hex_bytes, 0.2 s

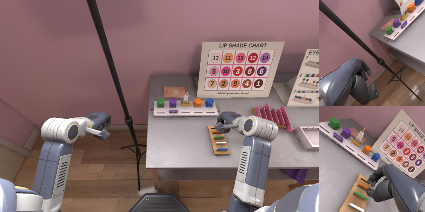R 283 597 324, 0 100 0, 0 0 100, 10, tips 15 34 124, 23 59 126, 7 59 125, -10 40 66, -22 39 59. L -227 565 296, 0 100 0, -20 0 -98, 11, tips 17 -29 107, 17 -65 108, 6 -43 74, -10 -40 66, -22 -39 59. Base. Head 0 53. Camera 662, 0 80 61, 100 0 0

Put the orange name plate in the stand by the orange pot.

8047FE899800800800E5F800800800800800800800800800800800800800800800800800800800800800E41800800800800800800800800800800800800800800800800800800800800
